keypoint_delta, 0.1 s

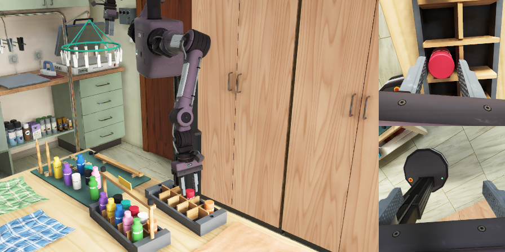R -436 262 2198, -9 99 -10, -39 6 92, 110. L -3 748 1334, 9 98 -15, -85 0 -53, 43. Base. Camera 827, 0 34 94, 100 0 0

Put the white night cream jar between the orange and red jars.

R500500500501499500501500500 L495478501499500501501500498 B500500500
